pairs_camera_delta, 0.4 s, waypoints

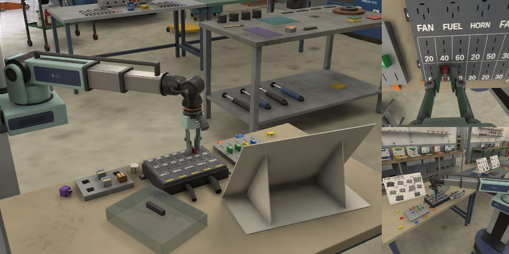R 8 71 1600, 2 91 42, -88 21 -42, 20. Base. Camera 812, -2 -91 -42

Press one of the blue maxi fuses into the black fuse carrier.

position x=+22 y=-49 z=+3 rotation rx=+5.7 ry=-0.3 rz=+2.1 | base forward=+0 left=+0 turn_left=+0.0
